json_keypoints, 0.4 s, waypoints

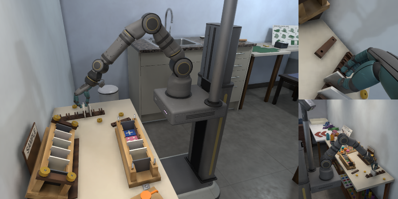R 569 -31 74, 1 0 -100, 100 5 1, 13, tips 13 27 105, 20 52 106, 5 53 106. Base. Camera 505 902 540, -26 -86 -44, -96 29 1
{"arm": {"points": [568.7, -30.9, 193.6, 553.0, -31.9, 73.5, 585.8, -30.1, 73.7], "thumb": [12.9, 26.8, 104.6], "index": [20.2, 51.6, 105.9], "middle": [5.1, 52.6, 105.7]}, "base": [0.0, 0.0, 0.000]}

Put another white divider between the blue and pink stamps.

{"arm": {"points": [568.6, -31.0, 183.6, 553.1, -31.9, 63.5, 585.7, -30.1, 63.7], "thumb": [12.9, 26.9, 104.6], "index": [20.3, 51.6, 105.9]}, "base": [0.1, 0.1, 0.000]}
